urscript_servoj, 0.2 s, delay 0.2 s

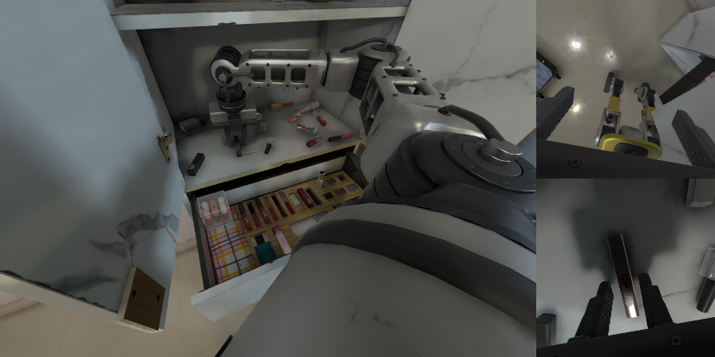R joints 96 67 -96 101 -97 86 -108, 465 -364 998, 14 -11 -98, -61 -79 0, 30. L joints 138 36 -101 89 -50 107 -119, 385 165 1270, 0 -2 -100, 9 -100 2, 110. Torso joints 438. Base. Head -50 45. Camera 92 -62 1314, 45 -54 -71, -77 -64 0
servoj([1.6783, 1.1636, -1.6690, 1.7641, -1.6981, 1.5042, -1.8829]) # right
rq_move(185) # right
servoj([2.4149, 0.6342, -1.7676, 1.5597, -0.8769, 1.8720, -2.0826]) # left
rq_move(0) # left
set_torso([0.438])
set_base([0.000, 0.000, 0.0000])
set_head([-0.8740, 0.7849])

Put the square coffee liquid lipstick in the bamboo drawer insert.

servoj([1.6625, 1.1619, -1.6746, 1.7630, -1.7083, 1.4858, -1.8797]) # right
set_head([-0.8720, 0.7846])
